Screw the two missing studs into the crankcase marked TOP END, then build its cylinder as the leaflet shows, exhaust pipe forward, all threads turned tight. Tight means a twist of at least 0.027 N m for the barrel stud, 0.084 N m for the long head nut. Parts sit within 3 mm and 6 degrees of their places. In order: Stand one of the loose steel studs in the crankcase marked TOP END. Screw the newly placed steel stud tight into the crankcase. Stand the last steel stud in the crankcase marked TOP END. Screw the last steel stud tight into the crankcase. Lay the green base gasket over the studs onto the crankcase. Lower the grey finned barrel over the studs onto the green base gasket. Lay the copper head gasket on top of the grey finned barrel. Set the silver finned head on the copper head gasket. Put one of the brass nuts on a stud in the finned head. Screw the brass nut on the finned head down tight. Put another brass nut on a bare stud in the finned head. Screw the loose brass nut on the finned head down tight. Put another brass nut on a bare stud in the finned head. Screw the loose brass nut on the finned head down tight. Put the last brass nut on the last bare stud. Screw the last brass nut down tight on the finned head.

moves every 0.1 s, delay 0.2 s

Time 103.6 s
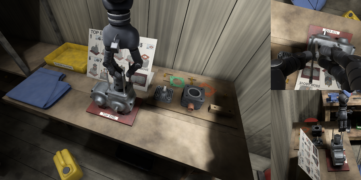C548 R488579344501600500400501509013t500481676i515517678m485517678e595470329

R495499498500449500500e497491495
R496499498500449500500e497491494
R496499497501449500500e497491493
R496499496501449501500e498491493
R497499496500449500500e498491493
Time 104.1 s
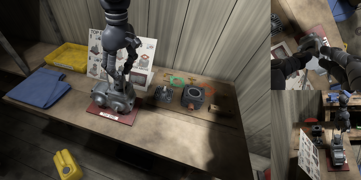C548 R487579344501600500432500426013t500481676i515517678m485517678e592465325

R498498497500449500500e497490493
R497499497500449500500
R498498496501449500500
R499499495501448501500e499490490
R500499496500449501500e499489489
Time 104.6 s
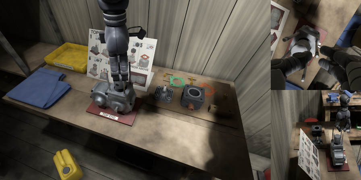C548 R486579342501600500518499402013t500481676i515517678m485517678e589459321

R501499496500449500500
R501499496500449500500
R501499497500449500500e499491491
R501499498500448500500
R501499498501449500500
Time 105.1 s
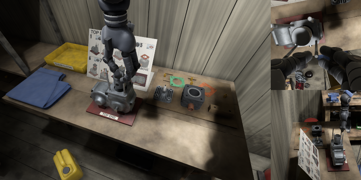C548 R487578341500600500589499455013t500481676i515517678m485517678e588453316

R501498499501449501500e499490490
R502499500500449500500
R502499500500450500500
R502499500500451500500t500504500i500496500m500496500e498492490
R502499500500451501500m500495500
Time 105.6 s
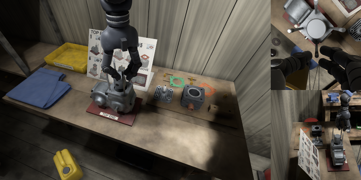C548 R488579341501600500590499544013t500481676i515517678m485517678e586448311

R501499501501452500500t500505500i500496500m500495500e496490490
R501499502501451500500t500504500i500495500m500495500
R499499502500450500500t500504500m500495500e493490490
R499499501500457500500t500504500i500495500m500495500
R499499500500475500500t500504500i500501500m500496500
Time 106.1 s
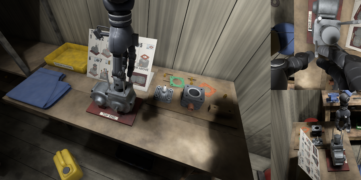C548 R490579342500600500522500597003t500486676i515512678m485511678e584443306

Rt500501499i500498499m500499499
R499499500500499500500t500507496i500492496m500494497
Rt500512494i500487495m500491495
Rt500508497i500491497m500495498
R499498499501506500500t500506498i500493498
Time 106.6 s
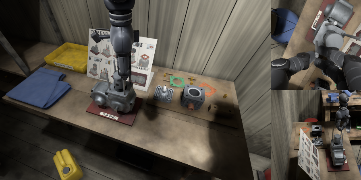C548 R490579342500600499491501600000t500490676i515511678m485505677e583440303

R498499498500524500500m500499500
R498499496500540500500m500498499e507509509
R498499497500548500500t500507497i500492497m500497499e506509510
R497499496500549500500t500510496i500490496m500495498
R496499497499549500500t500512494i500489495m500494497
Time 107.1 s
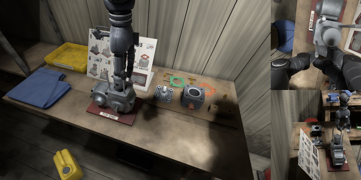C548 R490578342500600500530500595000t500490676i515510678m485504676e584442305

R496499498499549500500t500513494i500487495m500493497e504511511
R496499498499549499500t500514493i500486494m500492496e503510510
R496499498500550499500t500516492i500485493m500491496e503510510
R496500499500551500500e504512512
R496499500500551500500t500516492i500484493e504511511
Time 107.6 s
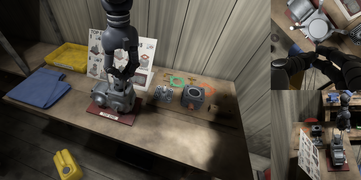C548 R488579341500600500593500537000t500491676i515510678m485502676e587447310

R496499500500551500500e503512512
R496499501499551500500e503513512
R496499501499551500500e503512511
R497500502500552499500e502513511
R497499502500551499500
